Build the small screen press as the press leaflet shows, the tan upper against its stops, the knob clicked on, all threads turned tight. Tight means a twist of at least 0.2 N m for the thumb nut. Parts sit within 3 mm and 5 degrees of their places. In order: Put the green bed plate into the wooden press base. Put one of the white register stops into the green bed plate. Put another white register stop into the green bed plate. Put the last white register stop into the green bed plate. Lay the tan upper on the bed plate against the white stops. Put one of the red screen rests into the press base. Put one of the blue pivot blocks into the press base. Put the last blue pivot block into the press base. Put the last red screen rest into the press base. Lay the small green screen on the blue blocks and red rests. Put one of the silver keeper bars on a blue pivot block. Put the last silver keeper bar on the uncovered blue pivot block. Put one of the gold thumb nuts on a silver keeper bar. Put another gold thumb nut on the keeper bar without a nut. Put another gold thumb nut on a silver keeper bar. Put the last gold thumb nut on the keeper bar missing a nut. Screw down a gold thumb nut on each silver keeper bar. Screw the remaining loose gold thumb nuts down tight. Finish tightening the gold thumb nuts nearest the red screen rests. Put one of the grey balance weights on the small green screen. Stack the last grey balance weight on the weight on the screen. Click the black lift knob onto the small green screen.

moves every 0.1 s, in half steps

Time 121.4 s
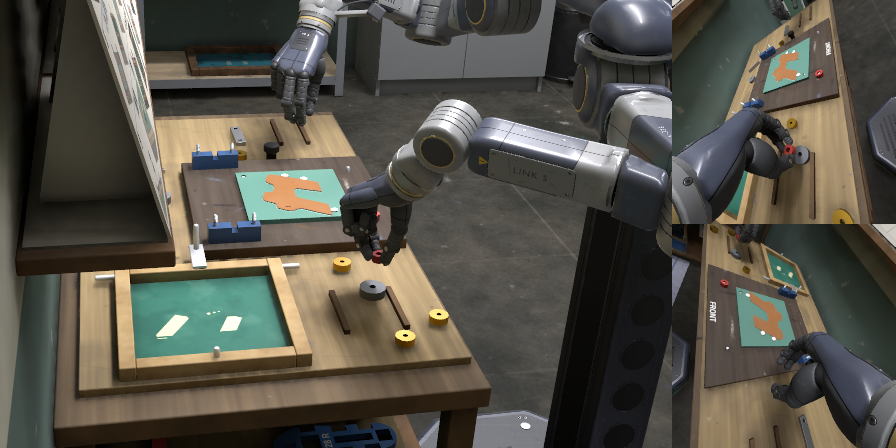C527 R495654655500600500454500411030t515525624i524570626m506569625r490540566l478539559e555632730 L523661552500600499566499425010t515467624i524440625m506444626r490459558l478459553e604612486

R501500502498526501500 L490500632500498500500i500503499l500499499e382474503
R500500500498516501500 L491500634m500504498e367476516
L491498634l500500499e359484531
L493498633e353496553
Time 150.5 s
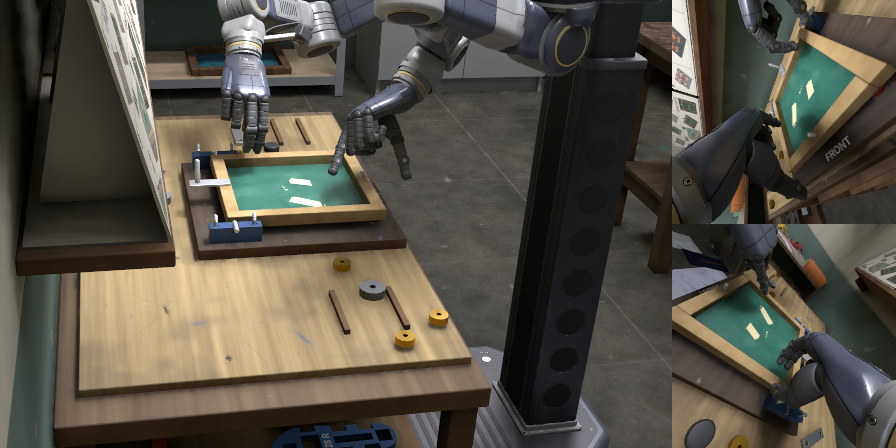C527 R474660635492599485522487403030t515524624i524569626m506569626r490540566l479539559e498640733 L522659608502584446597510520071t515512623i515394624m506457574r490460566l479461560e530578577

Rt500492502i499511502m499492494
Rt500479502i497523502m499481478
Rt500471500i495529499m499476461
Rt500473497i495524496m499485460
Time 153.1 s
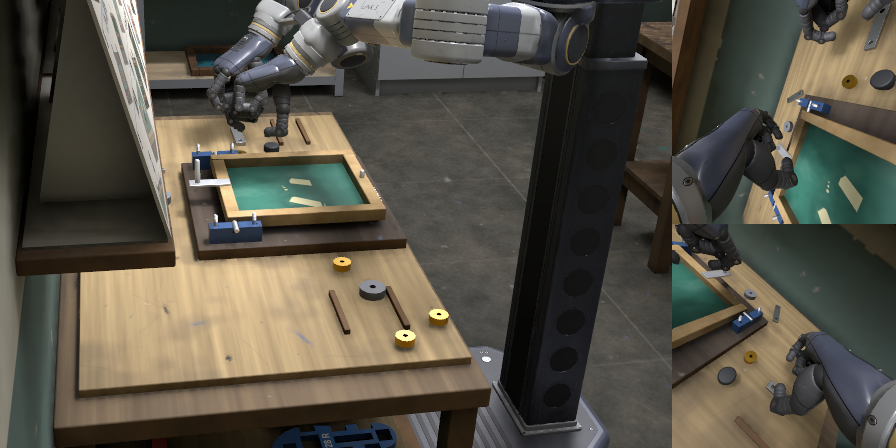C527 R466664675505599484410497457023t516522607i516575608m506544574r490540566l479539559e518653756 L473652622485593466594503467017t517476607i517430608m506457574r490460566l479461560e541588562

R495560541496538493500m500500501r500500501 L373500537512544492500t500501500
R498550523499522496500m500500501 L375510536512542492500i500501499
R500532513499512498500t500502499i500496499m500500499r500500499l501500499 L379524535512540492500t500499500i500500499
R502514506t500508498i501491497m500500497r500500497l501500497 L396550530508534493500
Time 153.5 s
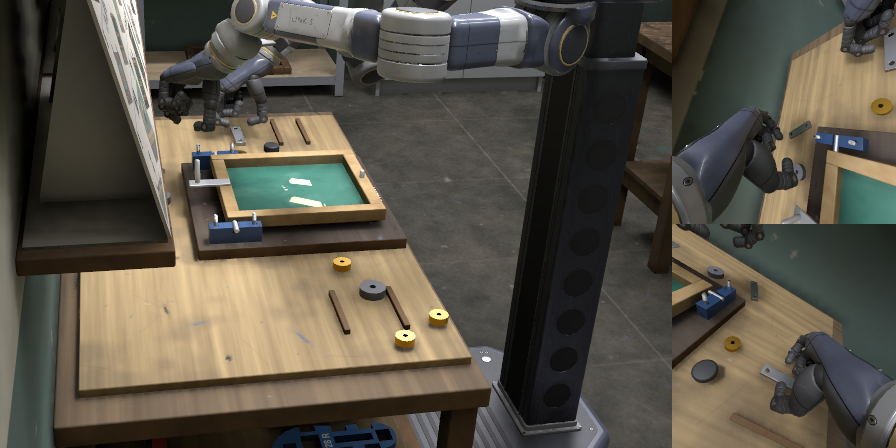C527 R465674681505598480403500476018t517524606i517569607m506544574r490540566l479539560e527661756 L445654630483596479580501440017t517477607i517431607m506457574r490460566l479461560e530597570

R502504501500502500500t500501500i500499500m500499500r500500499l500499500 L419574523507528494500i500499500
Ri499504501m500500502r500500501l500500501 L445578518505520496500e462564555
Rm500500502 L464570513503512497500
Rt500498501 L478548509502508499500
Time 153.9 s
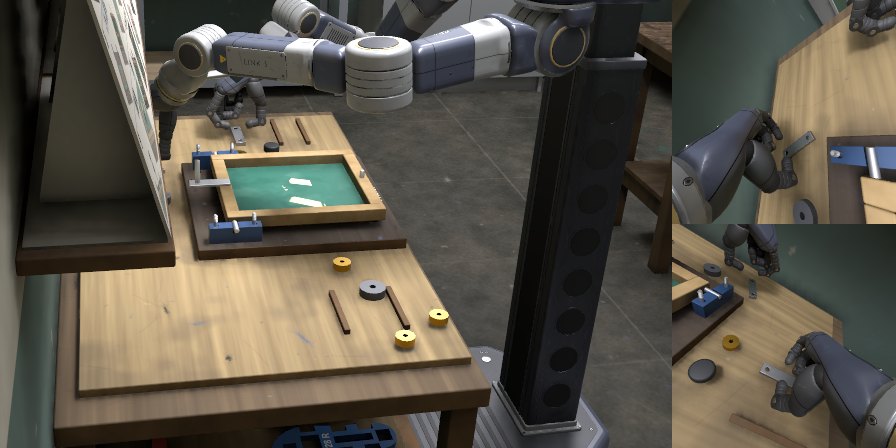C527 R465675682505598480403500477016t517525606i517569607m506543574r490540566l479539560e528662756 L431670633485598485570500428017t517476607i517430607m506457574r490460566l479461560e522611581

L489530505500506500500
L497514503
L501504502
L502500499
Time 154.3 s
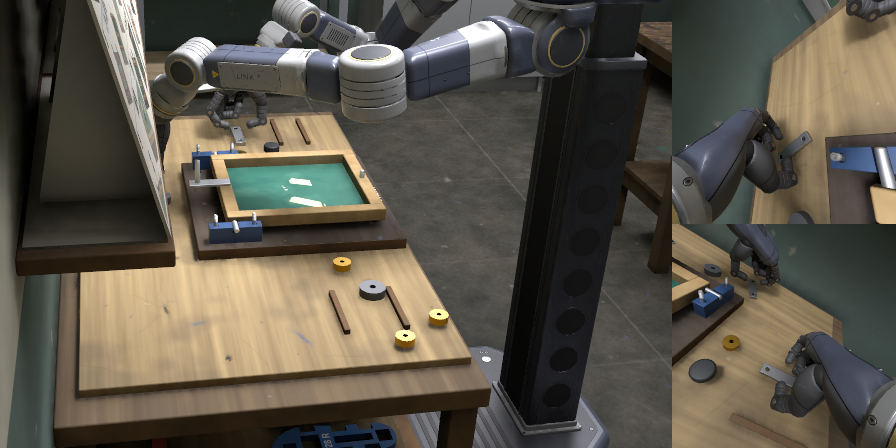C527 R465674682505598480403500477017t517524606i517569607m506543574r490540566l479539560e528662756 L429674634485598486568500426017t517476607i517430607m506457574r490460566l479461560e520614584

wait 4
L504498499
L503498495
L503500495
hold
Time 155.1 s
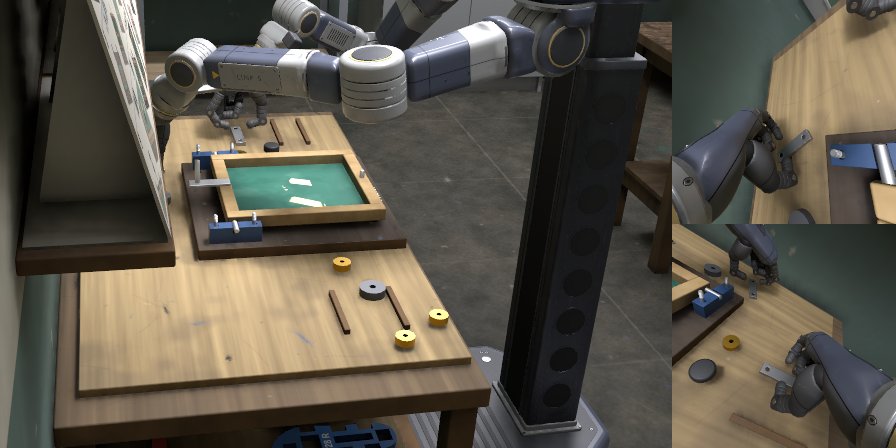C527 R465674682505598480403500477017t517524606i517569607m506543574r490540566l479539560e528662756 L429674634485598485568500426017t517476607i517430607m506457574r490460566l479461560e521615584

hold
R502500501
R501510504 L503508503
R500522506500498500500 L504520505501498502500
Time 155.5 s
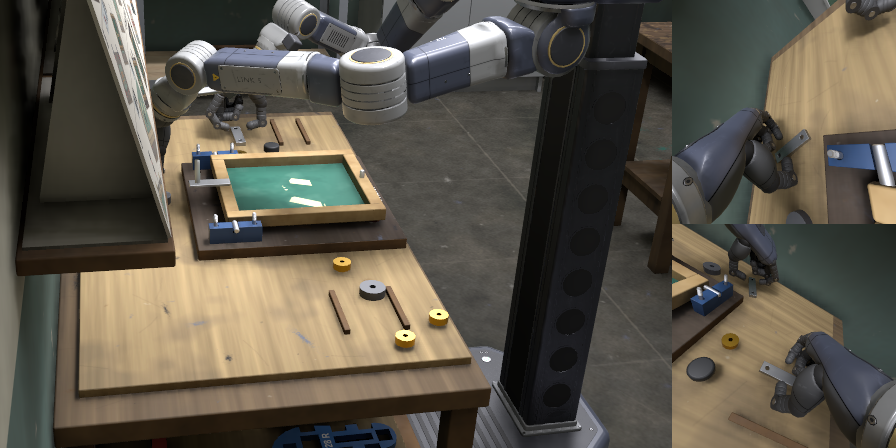C527 R465676682505598480403500477017t517524606i517570607m506543574r490540566l479539560e529662756 L429676634485598485568500427017t517476607i517430607m506457574r490460566l479461560e521615584

R502524506 L503522503
R502518501 L502516499
R502508499 L502508499
hold
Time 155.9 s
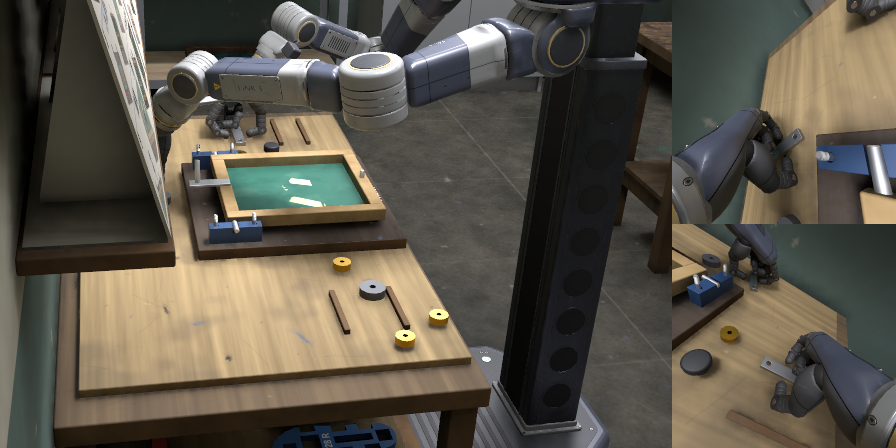C527 R465679683505598480403500476017t517524606i517570607m506543574r490540566l479539560e532664756 L429679634484598486568500427017t517476607i517430607m506457574r490460566l479461560e521617584

hold
R502500499
hold
hold
R501502498
Rt501500500
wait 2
Rt501505500i501495500 Lt501495500i500504501
hold
Li500505500
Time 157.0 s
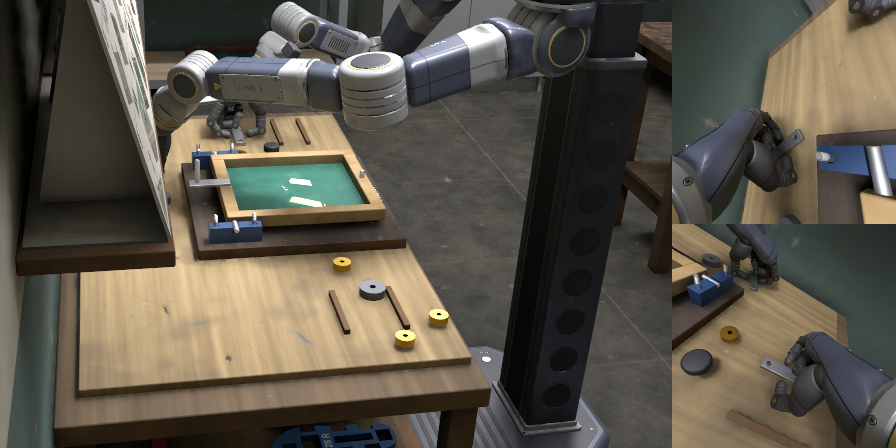C527 R465679683505598480403500476013t517526606i518566607m506543574r490540566l479539560e531664756 L429679634484598486568500427012t517472607i517433608m506457574r490460566l479461560e521617584

Ri500496500 Li501506500
Ri500496500 Lt500499500
Rt500503500i500496500 Lt500498500i501505500
Rt500504500i500495500 Lt500497500i501506500
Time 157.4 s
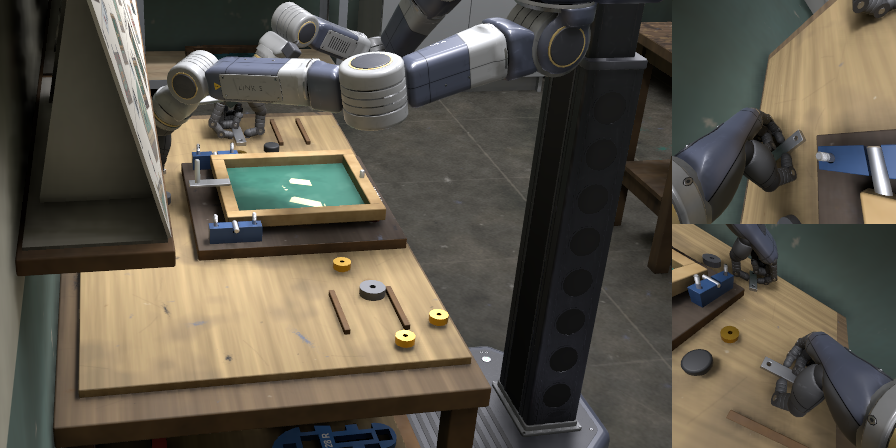C527 R465680682505598480403500476009t517529606i518562608m506543574r490540566l479539560e531664756 L429679634484598486568500427007t518470607i518438608m506457574r490460566l479461560e521617584

Rt500504500 Lt500497500i500501500
Rt500502500i500499500 Lt500500499i500502498
Rt500502499i500498499m500500499r500500499l500500499 Lt500498498i500504497m500500497r500500497l500500498
Rt501503499i501497498m500500497r500500497l500500497 Ll501500497
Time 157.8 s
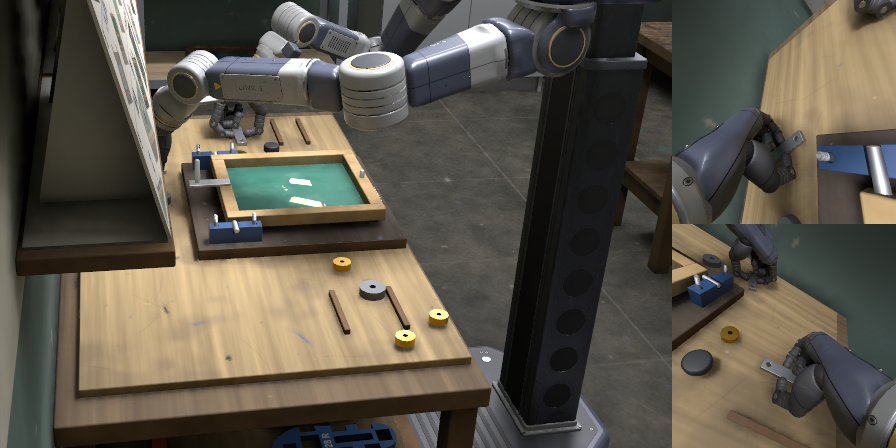C527 R465679682505598480403500476006t518530606i518560608m506543574r490540566l479539559e531664756 L429679634484598486568500427006t517469606i518440608m506457573r490460565l479461559e521617584

Rl501500497 Lt501496498m500500497r500500497
Rt500503499i501495498m500500497r500500497 L504488499502498499500t500497499m500500497r500500497l501500497
Rm500500497r500500497l501501498 L505470496502496499500i501505498m500500497r500500497
L512450484500482500500m500500497r500500497l500500498e505458480
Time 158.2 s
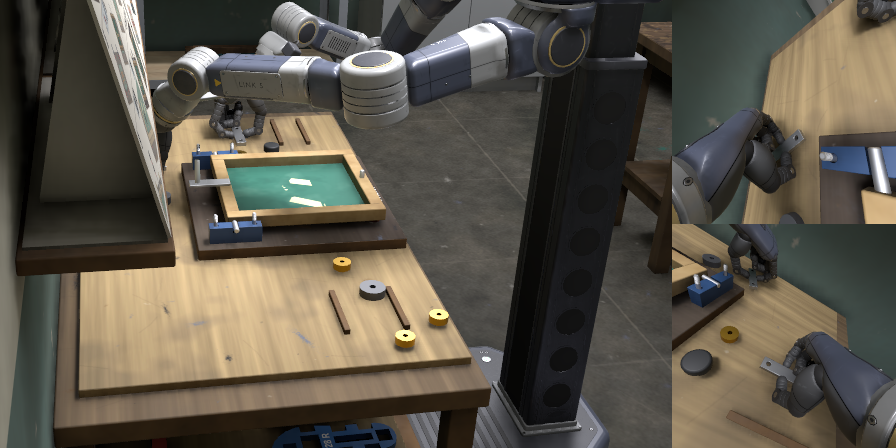C527 R465680683505598480403500476005t518531606i518560608m506543570r490540562l479540556e531664756 L429676634485598486569501428005t518468606i518439608m506457569r490460561l479461555e521616583

Rm500500497r500500497l500500498 L526438467500458500500e516430462
Rm500500497l500500498 L538432451500440500500m500500497r500499498l500499498e521432458
L546428443499428498500e525444464
R501492498500504500500i501496498m500501498r500501498l500501498 L545430439499422498500e522446475
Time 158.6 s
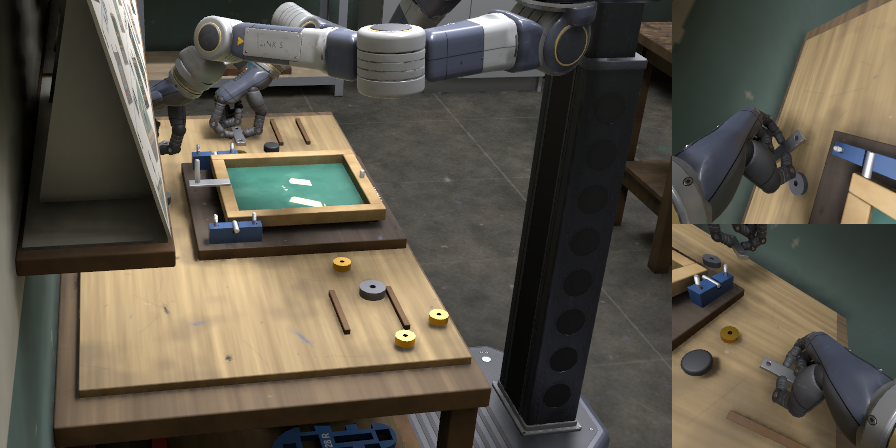C527 R465679682505598480403500476005t518532606i518560608m506543567r490540560l479540554e532664756 L437662624492598481592500462005t518468607i518440608m506457566r490459559l479460553e526602575

R501474496500508500500i501495498m500501498 L545436439500420500500m500499499r499499499l500499499e514442490
R499458488500522500500t499501499i500496498m500501499r500502499 L546450437500420500500e512446497
R499454473500546500500m500500501r500501501l500500501 L548466436501420498500e507460502
R495454462500566500500m500499502 L548478436501418498500e502474506
